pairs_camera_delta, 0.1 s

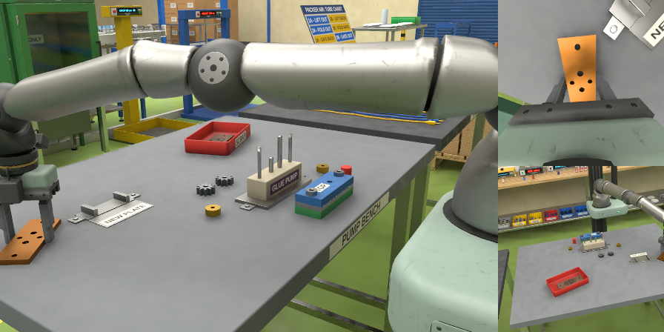R -379 119 813, 1 95 32, 100 -3 4, 55. Base. Camera 383, -1 -95 -32

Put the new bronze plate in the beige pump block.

position x=+0 y=-1 z=+0 grip=-10 | base forward=+0 left=+0 turn_left=+0.0
